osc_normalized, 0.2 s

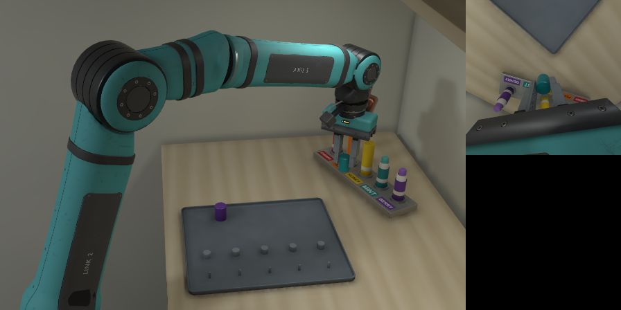R 596 516 112, 0 0 -100, -91 41 0, 25. Camera 486 -692 823, -10 86 -51, 99 12 0

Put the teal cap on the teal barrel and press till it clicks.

[0.244, 0.103, 0.086, -0.004, 0.013, 0.052, 1.00]
